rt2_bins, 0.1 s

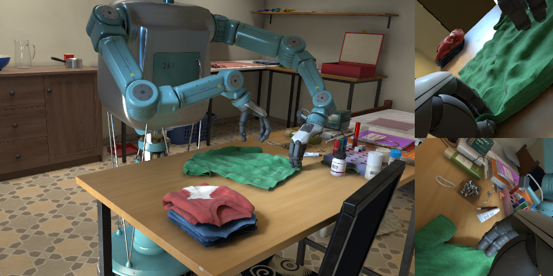R 410 116 82, -1 -1 -100, 37 93 -1, 45, tips 15 17 124, 21 77 125, 4 77 125. L 550 183 18, 1 -7 -100, -13 99 -7, 0, tips 16 -44 122, 21 -59 125, 4 -54 123. Base. Camera 1246 -840 440, -71 64 -28, 66 75 4

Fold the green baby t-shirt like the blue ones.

0 124 136 126 128 128 128 136 128 128 128 128 128 128 128 128 128 128 128 128 128 128 128 255 128 128 128 128 128 128 128 128 128 128 128 128
